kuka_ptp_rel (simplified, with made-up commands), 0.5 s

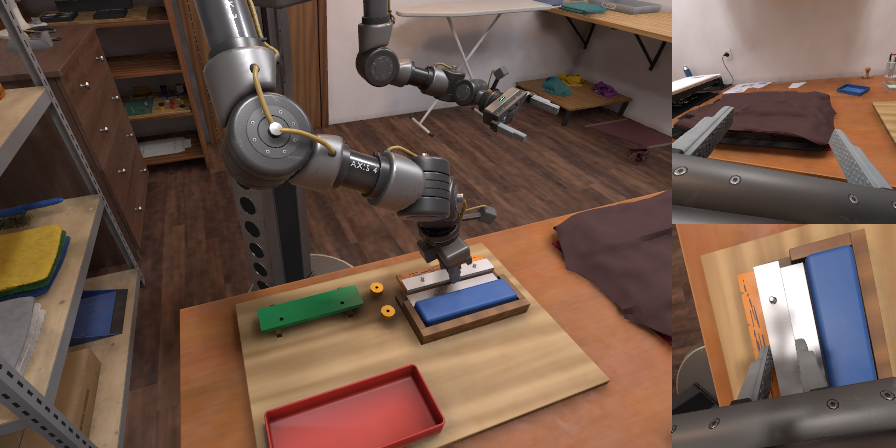R joints 35 26 -68 76 -43 -33 55, 491 -144 811, 22 28 -94, 77 -63 -1, 27. L joints 1 -6 45 83 -65 -4 147, 529 295 968, 93 -36 -7, -36 -86 -37, 110. Torso joints 945. Base. Camera 580 -706 1364, -42 65 -64, 84 54 0

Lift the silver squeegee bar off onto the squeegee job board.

R: PTP_REL {A1 3.90, A2 2.43, A3 1.47, A4 2.87, A5 -6.52, A6 1.02, A7 4.48}
R: GRIP(15.8)
L: PTP_REL {A1 0.06, A2 -0.01, A3 -0.03, A4 0.00, A5 0.05, A6 -0.10, A7 0.01}
